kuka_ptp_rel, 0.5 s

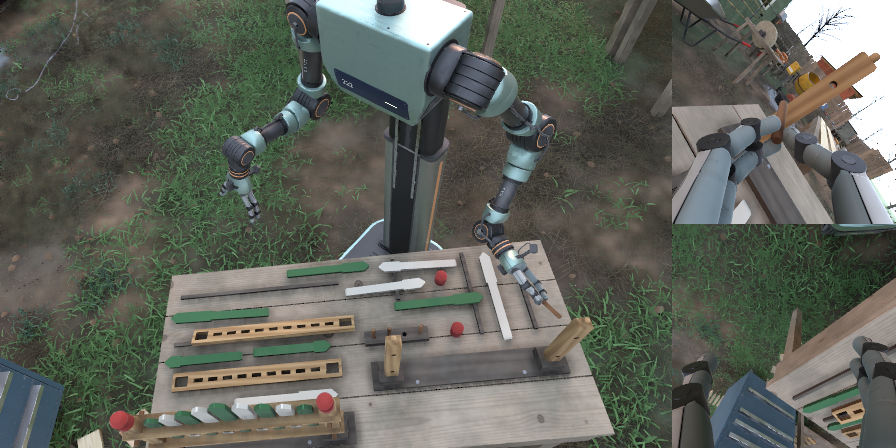R joints -6 9 109 1 -92 -90, 427 -308 179, 20 -14 -97, -2 99 -14, 126, tips 0 -75 146, 12 74 147, -12 74 147. L joints -46 18 79 -90 -70 -72, 121 575 150, 40 91 -9, 62 -21 76, 0, tips 0 7 145, 12 -11 146, -12 -10 146. Torso joints 873. Base. Camera 825 564 1323, -38 -41 -82, -65 76 -8

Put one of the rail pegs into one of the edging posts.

L: PTP_REL {A1 2.46, A2 4.05, A3 -16.59, A4 -18.58, A5 8.38, A6 -7.30}
